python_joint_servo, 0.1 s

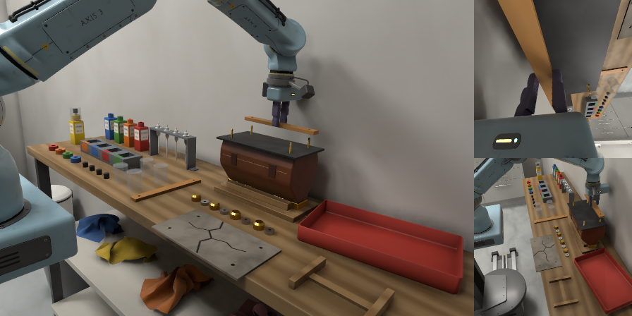R joints 26 48 19 69 -37 77 -118, 665 -174 205, 0 1 -100, -100 0 0, 23. Torso joints 540. Base. Camera -27 -654 350, 72 63 -28, 67 -74 5
arm.servo_j([0.450, 0.832, 0.329, 1.209, -0.639, 1.348, -2.064])
arm.gripper.move(0.023)
torso.move(0.540)
base.move(0.000, 0.000, 0.000)

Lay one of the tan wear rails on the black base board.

arm.servo_j([0.452, 0.847, 0.330, 1.226, -0.634, 1.310, -2.053])
arm.gripper.move(0.000)
